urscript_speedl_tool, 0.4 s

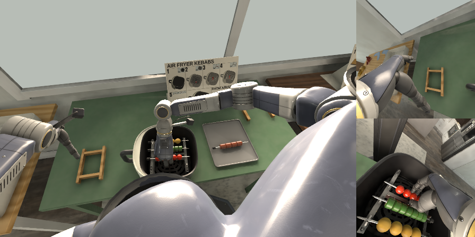R -42 680 292, -2 100 7, 0 7 -100, 17, tips 15 28 124, 24 60 125, 7 61 125, -10 43 56, -22 42 51. L -386 500 271, 0 100 0, 68 0 -73, 96, tips 17 31 114, 23 -122 116, 4 -123 122, -14 -122 116, -34 -117 93. Base. Camera 1573, 0 80 60, 100 0 0

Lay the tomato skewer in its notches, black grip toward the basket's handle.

speedl(in_tool([0.000, 0.000, 0.000, 0.00, 0.00, 0.00]), a=5) # right
rq_move(193) # right
set_thumb([-0.003, -0.028, 0.006]) # right
set_index([0.003, 0.024, 0.006]) # right
set_middle([0.000, 0.014, 0.003]) # right
set_ring([0.000, 0.000, 0.000]) # right
set_little([0.000, 0.000, 0.000]) # right
speedl(in_tool([0.000, 0.000, 0.000, 0.00, 0.00, 0.00]), a=5) # left
rq_move(0) # left
set_thumb([0.000, 0.000, 0.000]) # left
set_index([0.000, 0.000, 0.000]) # left
set_middle([0.000, 0.000, 0.000]) # left
set_ring([0.000, 0.000, 0.000]) # left
set_little([0.000, 0.000, 0.000]) # left
set_base([0.000, 0.000, 0.000])
